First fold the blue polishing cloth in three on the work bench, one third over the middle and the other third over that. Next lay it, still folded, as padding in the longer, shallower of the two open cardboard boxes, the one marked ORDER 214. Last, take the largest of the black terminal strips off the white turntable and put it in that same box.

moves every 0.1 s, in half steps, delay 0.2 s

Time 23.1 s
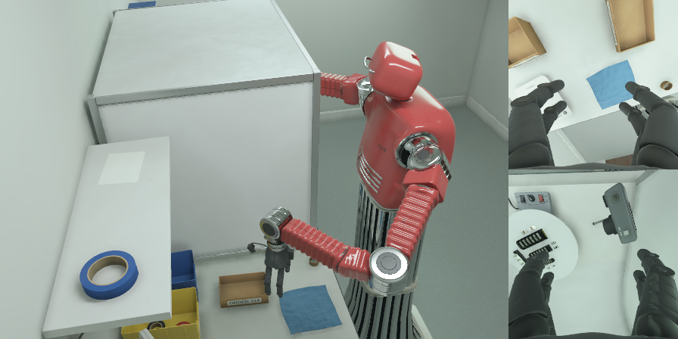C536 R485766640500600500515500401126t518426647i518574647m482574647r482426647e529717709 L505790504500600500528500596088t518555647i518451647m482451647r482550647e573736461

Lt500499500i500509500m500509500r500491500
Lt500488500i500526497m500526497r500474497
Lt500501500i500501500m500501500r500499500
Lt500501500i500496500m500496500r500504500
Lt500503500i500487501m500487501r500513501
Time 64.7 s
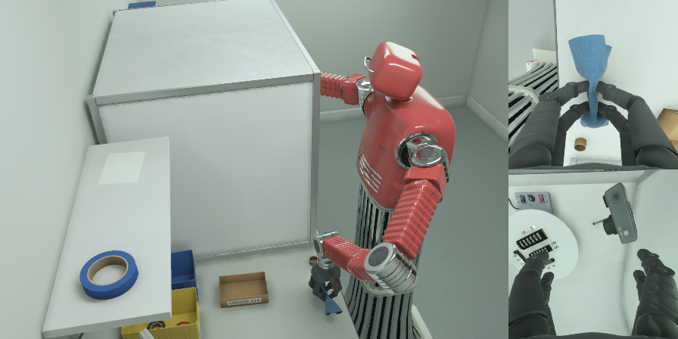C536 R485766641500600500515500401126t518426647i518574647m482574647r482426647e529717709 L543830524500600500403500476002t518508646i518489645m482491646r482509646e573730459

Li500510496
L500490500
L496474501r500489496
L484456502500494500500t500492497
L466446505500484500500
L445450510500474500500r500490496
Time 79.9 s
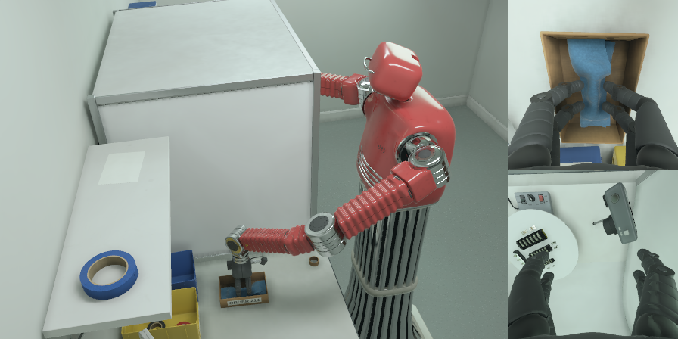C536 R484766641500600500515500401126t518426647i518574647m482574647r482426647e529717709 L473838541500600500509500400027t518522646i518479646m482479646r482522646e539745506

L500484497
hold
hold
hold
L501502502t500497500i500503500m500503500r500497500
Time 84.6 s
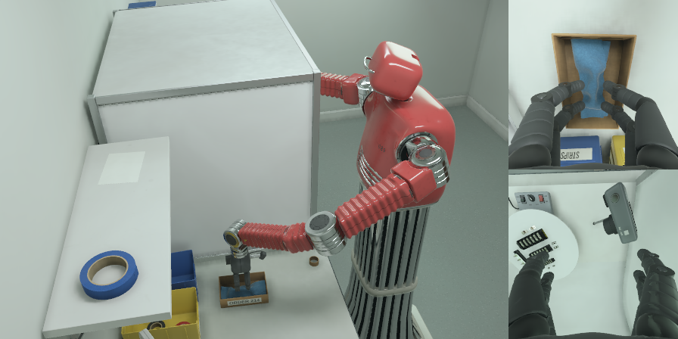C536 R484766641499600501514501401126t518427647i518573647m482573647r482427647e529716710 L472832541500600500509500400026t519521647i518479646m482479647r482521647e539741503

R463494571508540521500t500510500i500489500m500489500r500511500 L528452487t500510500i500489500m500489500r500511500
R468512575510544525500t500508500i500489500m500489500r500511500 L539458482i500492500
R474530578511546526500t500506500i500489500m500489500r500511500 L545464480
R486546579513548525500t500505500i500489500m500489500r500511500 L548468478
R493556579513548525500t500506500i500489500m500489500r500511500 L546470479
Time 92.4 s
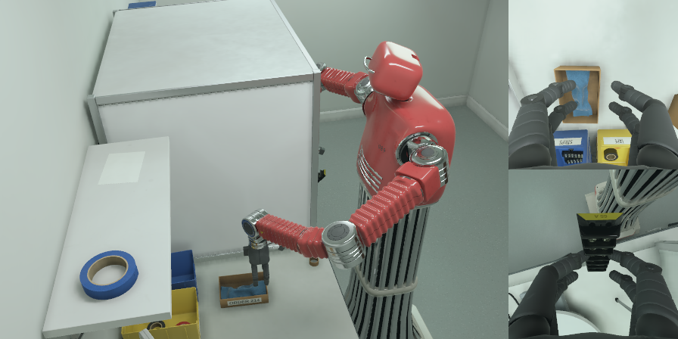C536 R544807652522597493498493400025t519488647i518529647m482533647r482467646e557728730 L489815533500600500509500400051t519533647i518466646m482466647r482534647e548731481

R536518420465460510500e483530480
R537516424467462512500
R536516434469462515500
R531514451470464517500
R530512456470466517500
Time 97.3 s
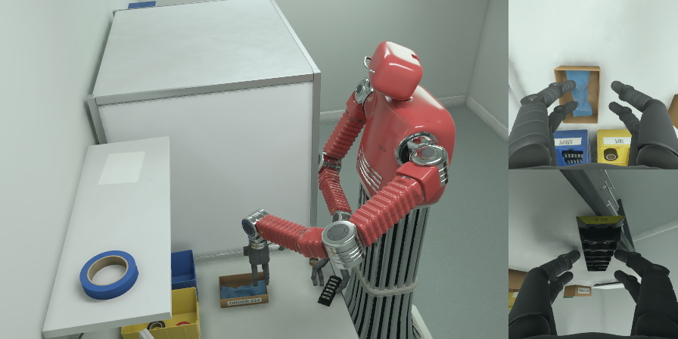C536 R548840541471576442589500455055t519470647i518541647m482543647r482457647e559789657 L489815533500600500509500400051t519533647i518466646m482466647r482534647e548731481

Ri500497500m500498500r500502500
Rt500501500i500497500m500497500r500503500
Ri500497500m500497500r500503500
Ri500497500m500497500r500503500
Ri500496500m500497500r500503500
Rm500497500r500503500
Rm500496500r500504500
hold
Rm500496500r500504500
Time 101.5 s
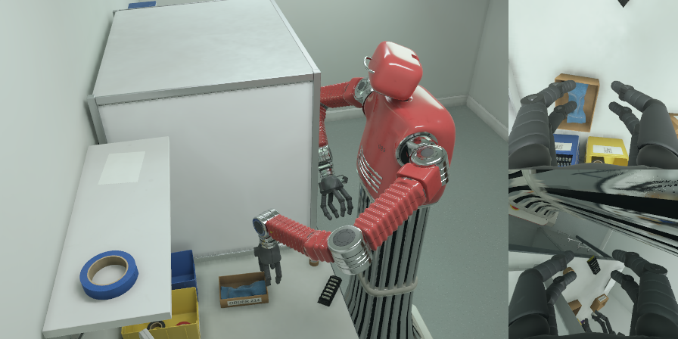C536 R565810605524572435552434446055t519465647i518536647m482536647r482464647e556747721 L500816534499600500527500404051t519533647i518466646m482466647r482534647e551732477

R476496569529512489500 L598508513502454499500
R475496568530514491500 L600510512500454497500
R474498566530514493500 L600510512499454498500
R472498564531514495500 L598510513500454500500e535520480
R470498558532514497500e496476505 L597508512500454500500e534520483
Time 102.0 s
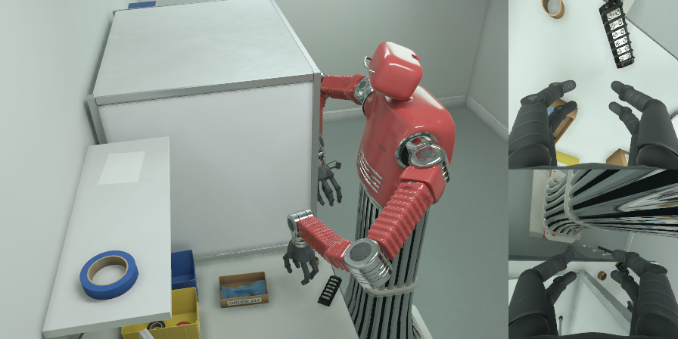C536 R559810625526584453535446423055t519465647i518536647m482536647r482464647e559735729 L526819538500600500565500424051t519533647i518466646m482466647r482534647e562736469

R471496548532516499500 L591508511502456499500e535522487
R470498534532516499500 L570506509502466499500
R475498520530514501500 L548504505499478498500
R484498509518508502500 L524500502499488498500
R495498504508504501500
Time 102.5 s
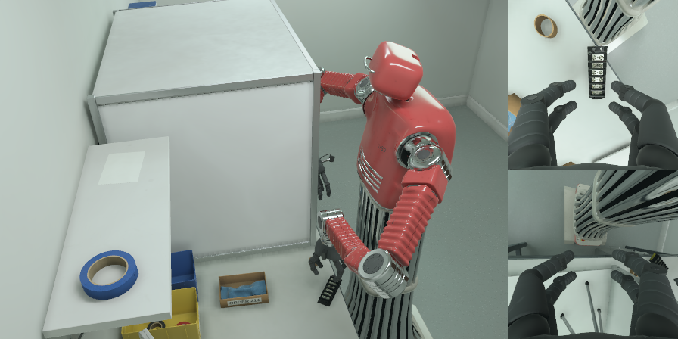C536 R551810638523594475522470407055t519465647i518536647m482536647r482464647e558731730 L549822540499600500588500452051t519534647i518466646m482466647r482534647e571742464

hold
hold
hold
hold
L500500500
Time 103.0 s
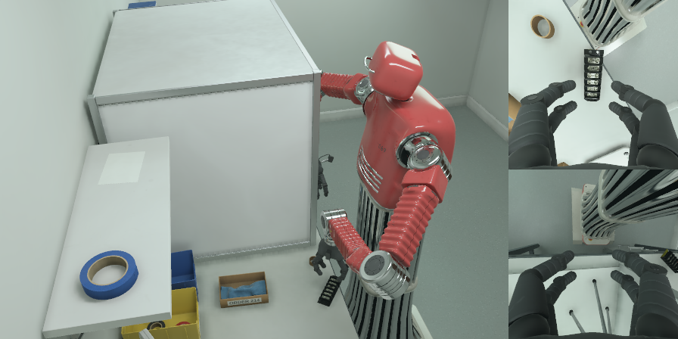C536 R549810639521596480520476405055t519465647i518536647m482536647r482464647e555732728 L550822541500600500589500455051t519534647i518466646m482466647r482534647e572743464

hold
hold
hold
L502520503
L503544508500502500500
L507560510
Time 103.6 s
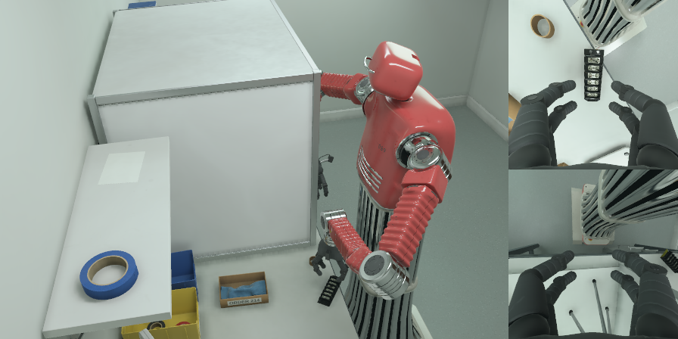C536 R549810639521596480520476405055t519465647i518536647m482536647r482464647e555732728 L550822541500600500589500455051t519534647i518466646m482466647r482534647e572743464

R500498500 L509570509500502500500
L505560506
L501542502
L502532499
L503526500
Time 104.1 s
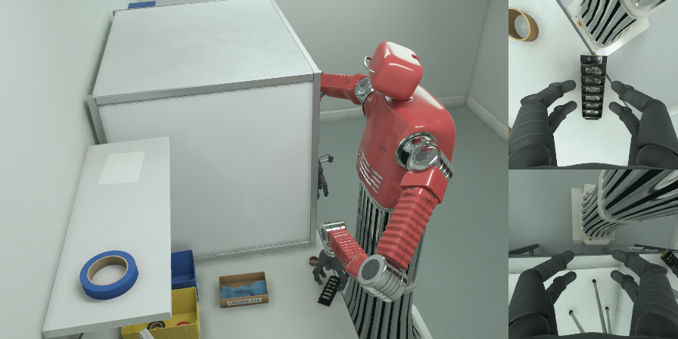C536 R549810639521596480520476405055t519465647i518536647m482536647r482464647e555732728 L551838543501600500589499454051t519534647i518466646m482466647r482534647e572751469

L500514500
L500502500
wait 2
Lt500496500i500503500m500503500r500496500
Lt500493500i500507500m500507500r500493500
Lt500490500i500510500m500510500r500489500
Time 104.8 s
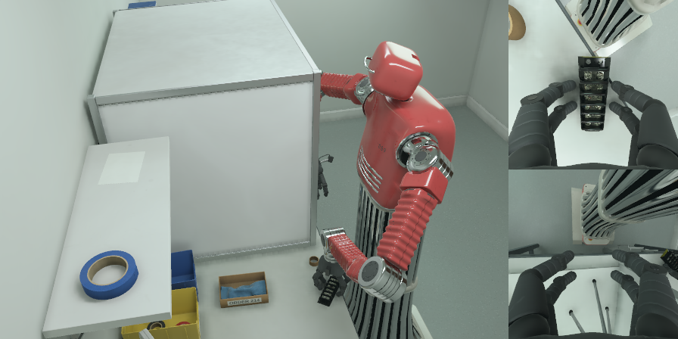C536 R549810639521596480520476405055t519465647i518536647m482536647r482464647e555732728 L551843543500600500589500454051t519533647i518467646m482467646r482534647e573753470

Lt500489500i500512500m500512500r500488500
Lt500490500i500512500m500512500r500488500
Lt499500500i500499500m500505500r500495500
Lt500497499i500504499m500503499r500496499
Lt500493497i500509497m500508497r500491497
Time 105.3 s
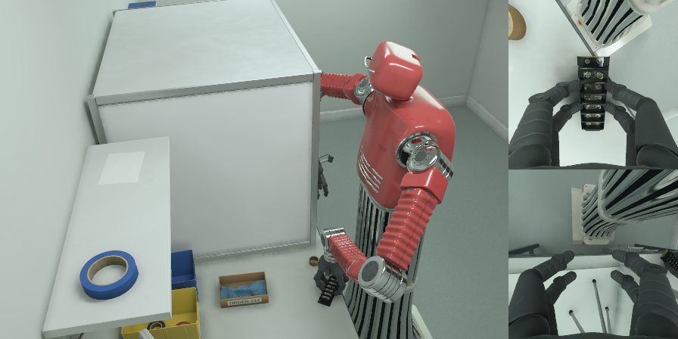C536 R549810639521596480520476405055t519465647i518536647m482536647r482464647e555732728 L551843543500600500589500454031t519523648i518476647m482476647r482524648e573753470

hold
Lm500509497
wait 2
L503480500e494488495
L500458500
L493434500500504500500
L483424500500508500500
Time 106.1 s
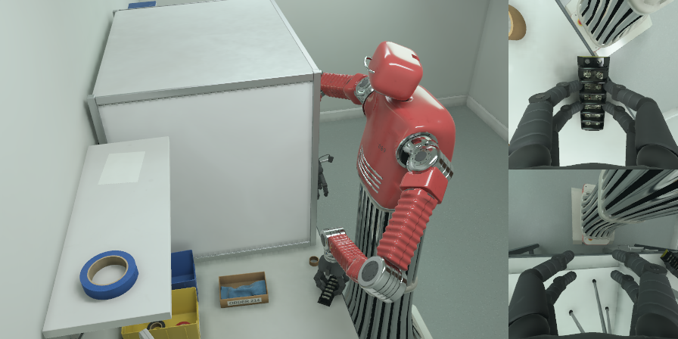C536 R549810639521596480520476405055t519465647i518536647m482536647r482464647e555732728 L552842543500600500589500454029t519522646i518477646m482478646r482522647e573753470

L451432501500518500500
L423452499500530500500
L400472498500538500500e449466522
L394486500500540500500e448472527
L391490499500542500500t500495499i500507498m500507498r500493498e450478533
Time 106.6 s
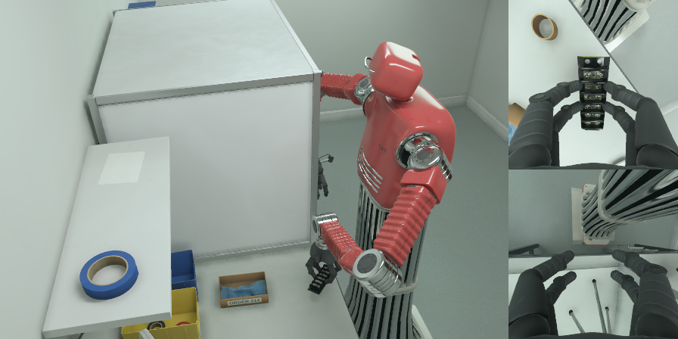C536 R549810639521596480520476405055t519465647i518536647m482536647r482464647e555732728 L541826542500600500582500442029t519522646i518477646m482478646r482522647e567744468

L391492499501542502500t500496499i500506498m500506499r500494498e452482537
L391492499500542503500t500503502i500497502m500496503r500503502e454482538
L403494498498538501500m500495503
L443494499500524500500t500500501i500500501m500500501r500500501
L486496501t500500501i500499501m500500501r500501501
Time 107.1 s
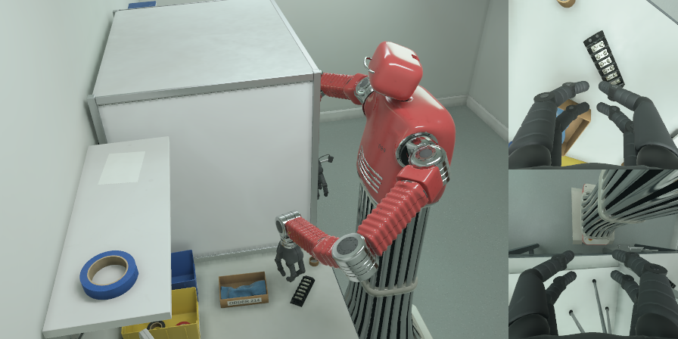C536 R549810639521596480520476405055t519465647i518536647m482536647r482464647e555732728 L512824542500600500554500416013t519515645i518486644m482486644r482514644e553738477

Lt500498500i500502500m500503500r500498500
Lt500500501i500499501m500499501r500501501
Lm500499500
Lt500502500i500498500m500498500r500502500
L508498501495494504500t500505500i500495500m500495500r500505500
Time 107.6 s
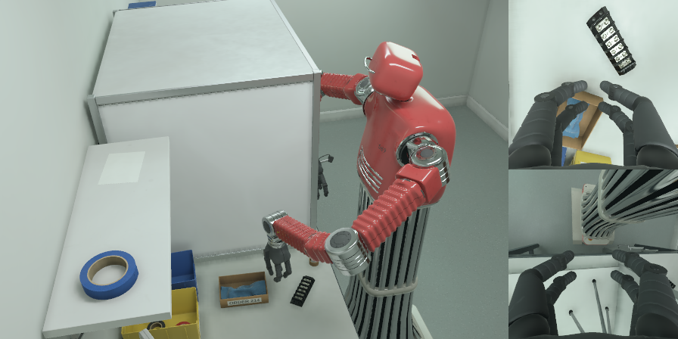C536 R549810639521596480520476405055t519465647i518536647m482536647r482464647e555732728 L504824542500600500544500410017t519517647i518484646m482484647r482516646e550737481

L517498503489488505500t500508500i500492500m500492500r500508500
L525498504483480510500t500510500i500490500m500489500r500511500
L532500504478474514500t500511500i500489500m500488500r500512500
L538500505476472518500t500510500i500490500m500489500r500511500
L539500506474470519500r500507500
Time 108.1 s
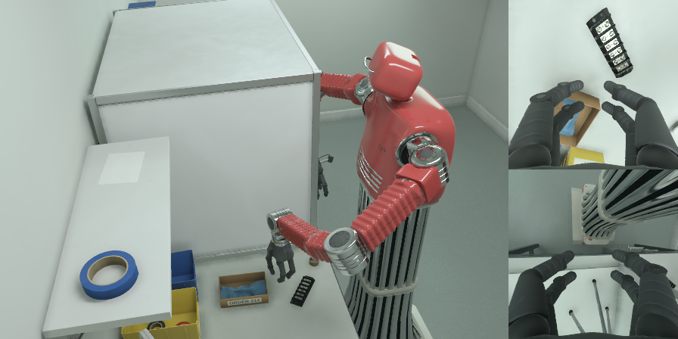C536 R549810639521596480520476405055t519465647i518536647m482536647r482464647e555732728 L507824543496600492552496415032t519524647i518476647m482477647r482523647e550737481

L539502506475470520500i500496500
L539502506475470523500
L541502505476472525500
L541502505479472525500
L538502505480474524500
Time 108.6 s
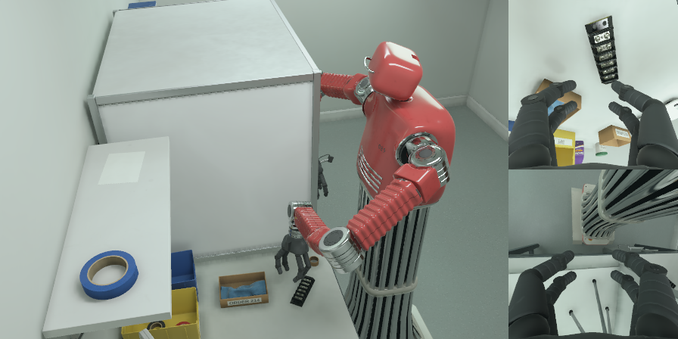C536 R549810639521596480520476405055t519465647i518536647m482536647r482464647e555732728 L517825543484593467575490434051t519534647i518467646m482466647r482534647e548743488

L533502505480476524500e493530542
L528500505485482521500e491518536
L520500503491488514500e491508526
L510498500495494506500e493502515
hold
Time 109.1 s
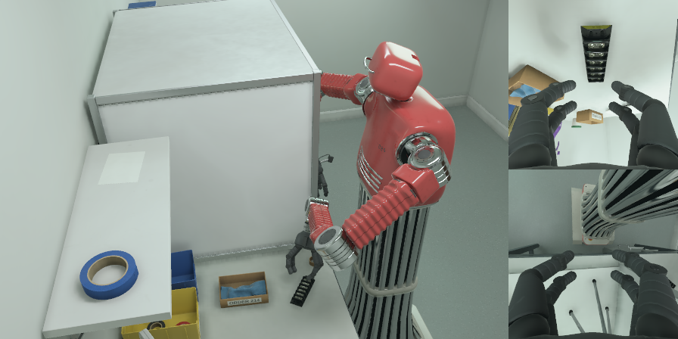C536 R549810639521596480520476405055t519465647i518536647m482536647r482464647e555732728 L526825544474581447589498454051t519534647i518466646m482466647r482534647e546750498

hold
L501498502500500500500
L500500500
L499514496
L499528488
L498540487
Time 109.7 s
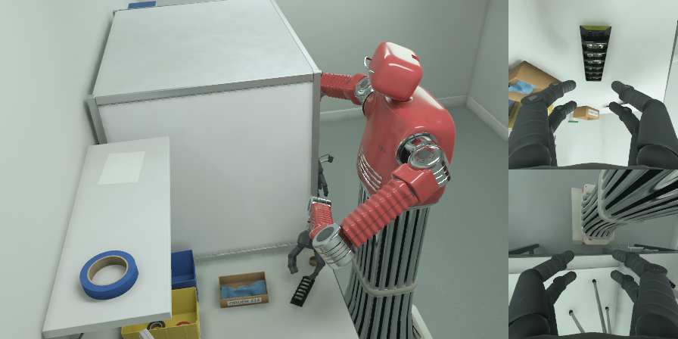C536 R549810639521596480520476405055t519465647i518536647m482536647r482464647e555732728 L527825544473579445590500456051t519534647i518466646m482466647r482534647e545750500

L496544488
L498538494
L502530499
L502524499
L502522499
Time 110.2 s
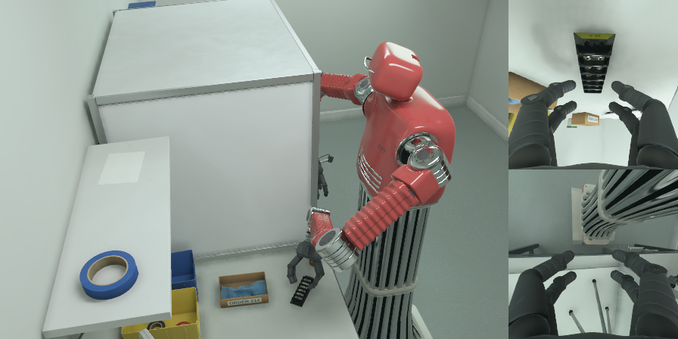C536 R549810639521596480520476405055t519465647i518536647m482536647r482464647e555732728 L526836541473579444590500456051t519534647i518466646m482466647r482534647e548755500

hold
L500502500
hold
hold
Lt500492500i500507500m500507500r500493500
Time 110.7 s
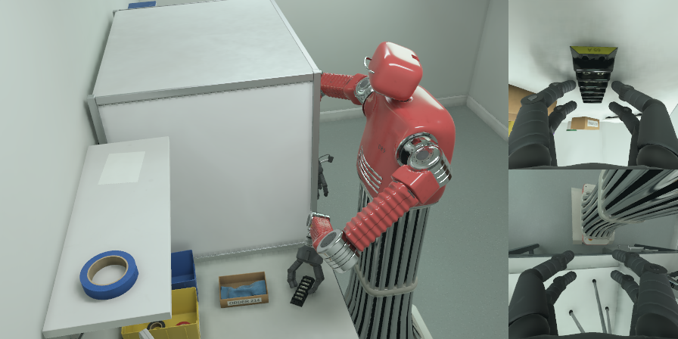C536 R549810639521596480520476405055t519465647i518536647m482536647r482464647e555732728 L526841541473579444590500456051t519534647i518466646m482466647r482534647e549757501

Lt500491501i500504501
Lt500486499i500510498m500507500r500493500
Lt500486498i500510498m500507500r500493500
Lt500485497i500510498
Lt500486497i500510497
Lt499487497
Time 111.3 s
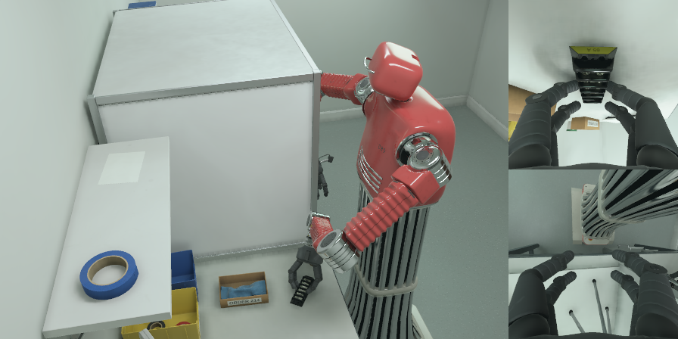C536 R549810639521596480520476405055t519465647i518536647m482536647r482464647e555732728 L526841541473579445590500456031t519521647i518474646m482473647r482526647e549757501

Lt499486496
Lt499487496
Li500514496
Lt500490497
hold
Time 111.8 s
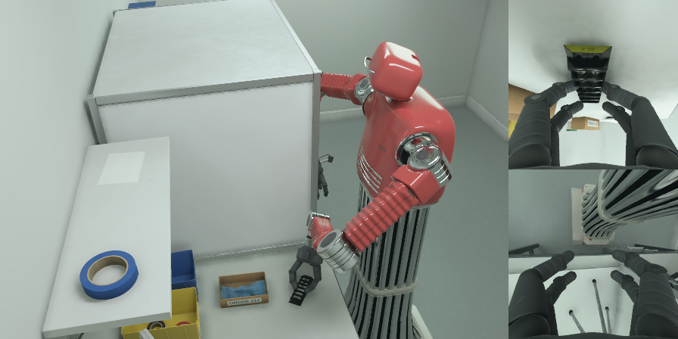C536 R549810639521596480520476405055t519465647i518536647m482536647r482464647e555732728 L526840541473579445590500456027t518514647i518471646m482477647r482523647e549757501

L502496499
L502486499
L500476500e492484496
L501472502
L501474502
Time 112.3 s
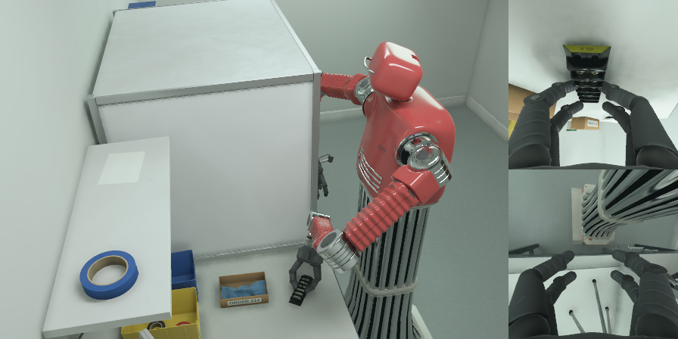C536 R549810639521596480520476405055t519465647i518536647m482536647r482464647e555732728 L526840541473579445590500456027t518513647i518470646m482477647r482523647e549756500

L500482500
hold
hold
L496478501
L489458498500502500500
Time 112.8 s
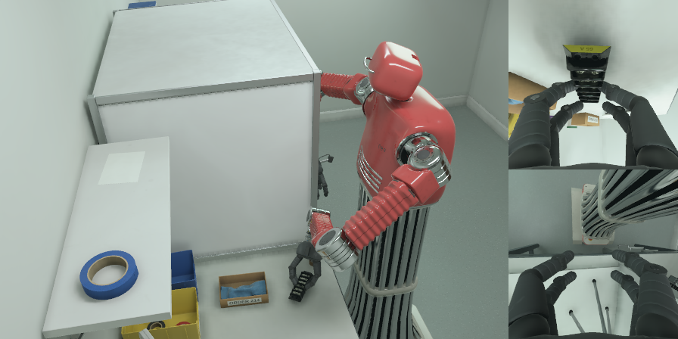C536 R549810639521596480520476405055t519465647i518536647m482536647r482464647e555732728 L526835541473579445590500456027t518513647i518470646m482477647r482523647e547754500

L476442498502506499500
L466442497503512498500
L450460496505522496500
L438480496505534494500e488454479
L432492495505540494500e490456480
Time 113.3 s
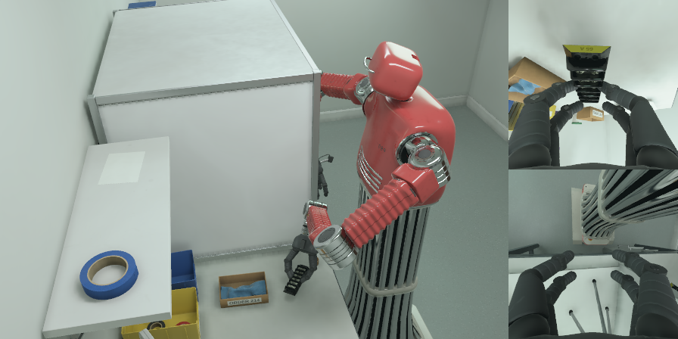C536 R549810639521596480520476405055t519465647i518536647m482536647r482464647e555732728 L521825541471580447588500452027t518513647i518470646m482477647r482523647e545747496

L435498495505540496500e496464478
L433498496504542499500e499468478
L436498497504542499500e500470480
L433498496503542500500e502472482
L433498496502542503500e503476483
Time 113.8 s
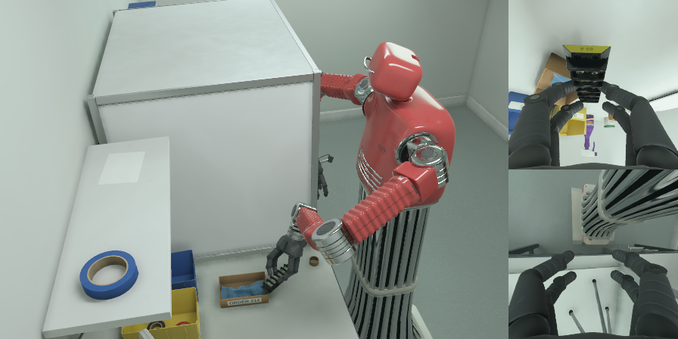C536 R549810639521596480520476405055t519465647i518536647m482536647r482464647e555732728 L501823540457583465562499422027t518513647i518470646m482477647r482523647e543735489

L433498496501542504500e502480486
L433498496497542507500e500482490
L438498496499538508500e501486492
L443498496499534508500e501488494
L458498496497526507500
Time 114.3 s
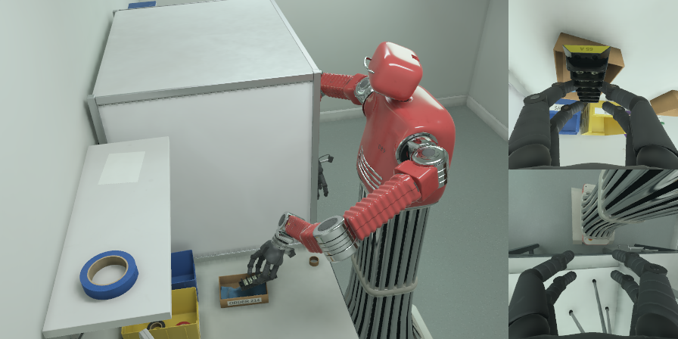C536 R549810639521596480520476405055t519465647i518536647m482536647r482464647e555732728 L484824540446582482531500405027t518513647i518470646m482477647r482523647e543731487

L472496498499518506500
L486496501500510503500
hold
hold
hold
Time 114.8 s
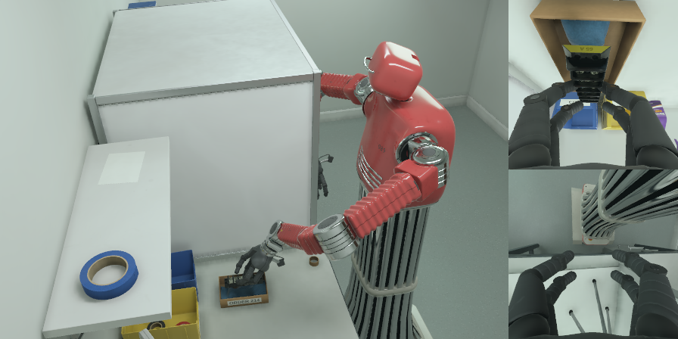C536 R549810639521596480520476405055t519465647i518536647m482536647r482464647e555732728 L473824539439579494510500400027t518513647i518470646m482477647r482523647e543729486

hold
hold
L503496500
hold
L503496500
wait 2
L500514500
L500532500
L500540500
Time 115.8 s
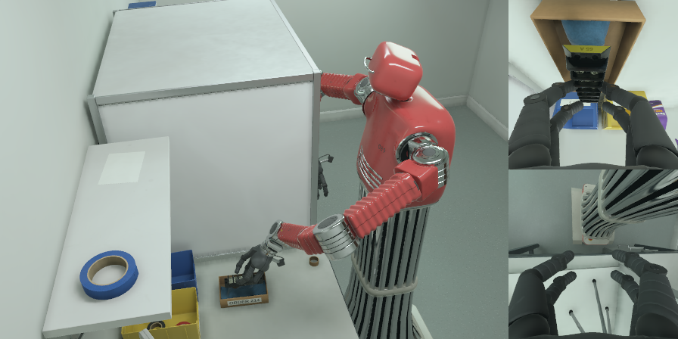C536 R549810639521596480520476405055t519465647i518536647m482536647r482464647e555732728 L473824539439579494510500401027t518513647i518470646m482477647r482523647e543729486

L499540498
L500534500
L500524500
L501518502
L501514502
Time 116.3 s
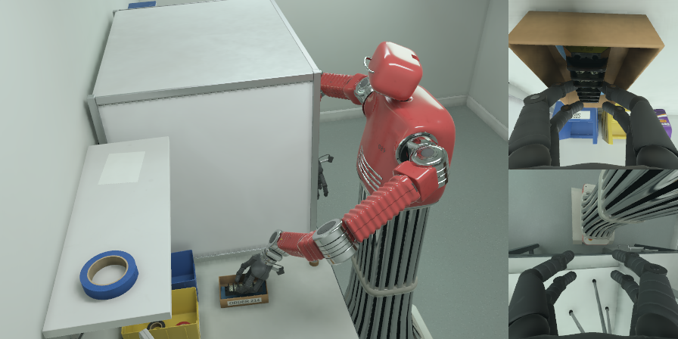C536 R549810639521596480520476405055t519465647i518536647m482536647r482464647e555732728 L472835539439579494510500401027t518513647i518470646m482477647r482523647e544736489

hold
L502500499
hold
hold
hold
Lt500506500i500496500
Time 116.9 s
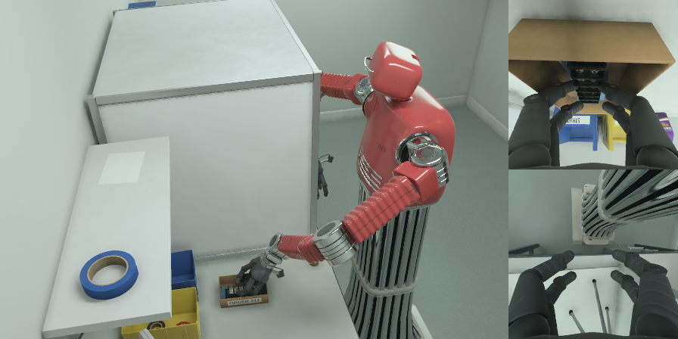C536 R549810639521596480520476405055t519465647i518536647m482536647r482464647e555732728 L472838539439579494510500401026t518513647i518470646m482477647r482523647e544739491

Lt500509499i500493500
Lt500507499i500492500
Lt500508499i500493500
Lt500507500
Lt500505502i500494500
Lt500502503
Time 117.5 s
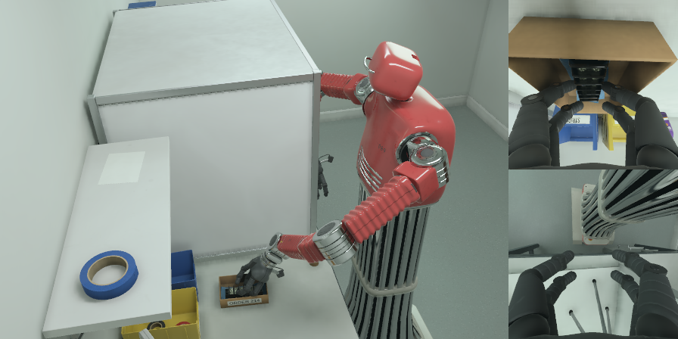C536 R549810639521596480520476405055t519465647i518536647m482536647r482464647e555732728 L472837539439579494510500401036t518520645i518467646m482477647r482523647e544738491

Lt500495503i500493501
hold
Lt500493501i500495501
hold
Lt500503498i500506499
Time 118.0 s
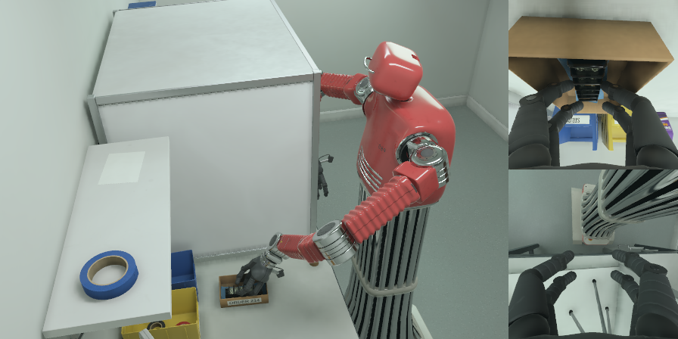C536 R549810639521596480520476405055t519465647i518536647m482536647r482464647e555732728 L472838539439579493510500401037t518517648i518463647m482477647r482523647e544738491

Lt500506498i500509499
Lt500506498i500511499
L502490499t500506498i500505499e496492501
L502480499i500499500e495484496
L500472500t500500499i500496500
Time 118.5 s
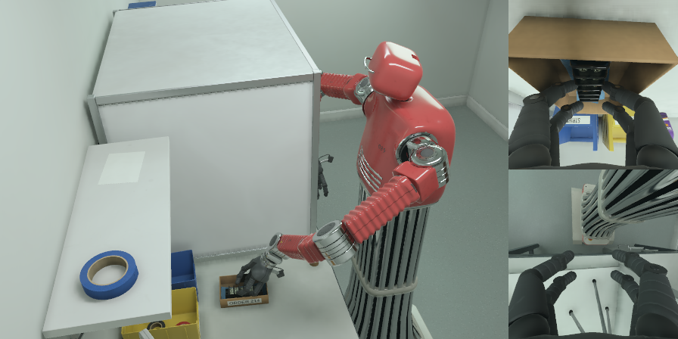C536 R549810639521596480520476405055t519465647i518536647m482536647r482464647e555732728 L473838539439579494510500401033t518520646i518471646m482477647r482523647e544739491

L500470500t500497501
L500470500t500496502i500497500
L500474500i500498500
L500482500
Li500498500
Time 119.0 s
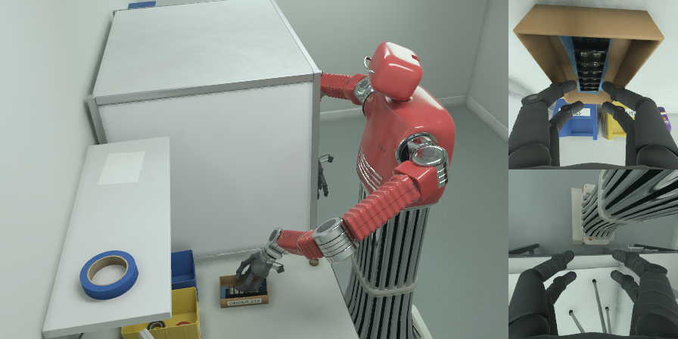C536 R549810639521596480520476405055t519465647i518536647m482536647r482464647e555732728 L472831539439579494510500401035t518519646i518468646m482477647r482523647e543734489

hold
L503498500
L503494500t501505500i500510501m500499500r500501500
L503478500t501509500i500507501m500496500r500505500
L502458499t500512500i500502500m500492500r500508500
L508438494501500494500t500512500i500494500m500490500r500511500e499448481
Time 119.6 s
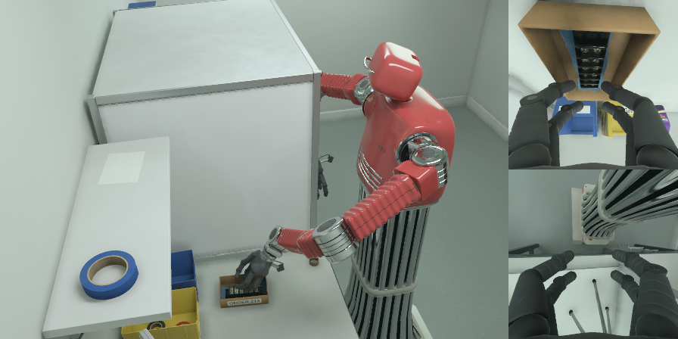C536 R549810639521596480520476405055t519465647i518536647m482536647r482464647e555732728 L473830539439579494510500401036t518519647i518467646m482477647r482523647e543733488

L519430486503500483500t500511500i500490500m500488500r500511500
L529430479504500475500t500511500i500489500m500488500r500512500
L536440474505502469500t500511500i500488500m500488500r500512500
L536448474504502468500t500511500i500488500m500488500r500512500
L534450475505500469500
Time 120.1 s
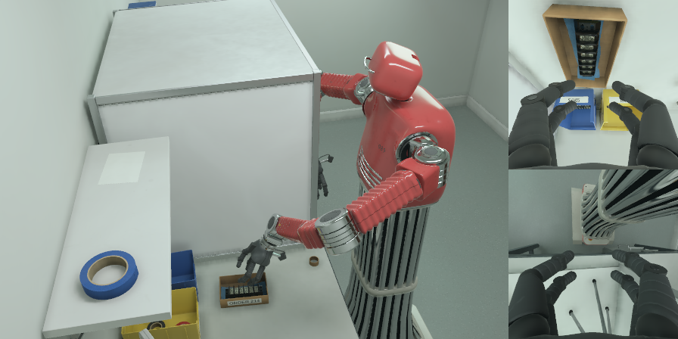C536 R549810639521596480520476405055t519465647i518536647m482536647r482464647e555732728 L476815536448585495510501401057t519537647i518464647m482464647r482536647e544719482

L527462483504500475500
L519474489503500483500
L510486493
L503494498500500497500
hold
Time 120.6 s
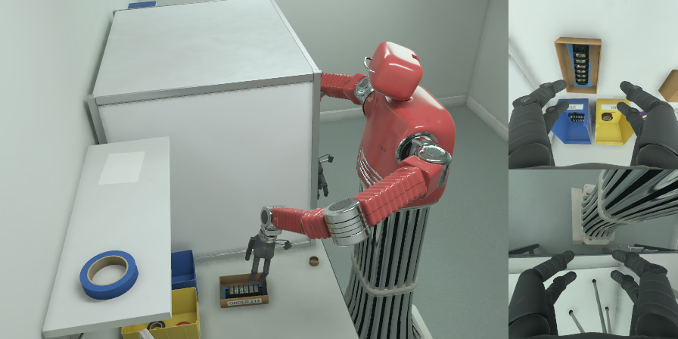C536 R549810639521596480520476405055t519465647i518536647m482536647r482464647e555732728 L485805531469595499510502400079t519547647i518452647m482452647r482547647e548707477

hold
hold
hold
hold
hold
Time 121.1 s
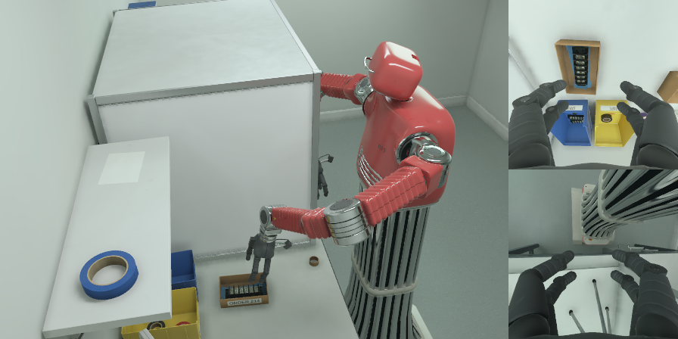C536 R549810639521596480520476405055t519465647i518536647m482536647r482464647e555732728 L485804531470595499510502400079t519547647i518452647m482452647r482547647e548707476

hold
hold
hold
hold
hold
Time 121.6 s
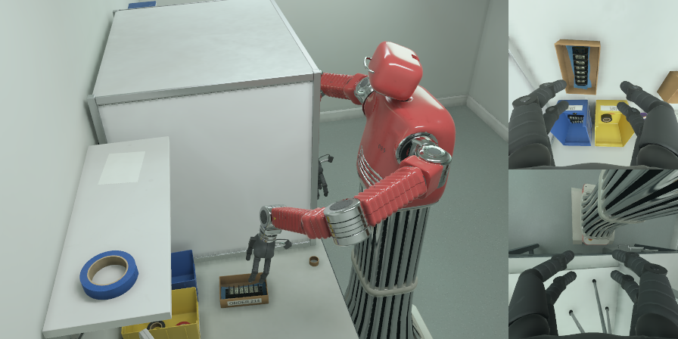C536 R549810639521596480520476405055t519465647i518536647m482536647r482464647e555732728 L485804531470595499510502400079t519547647i518452647m482452647r482547647e548707476

done
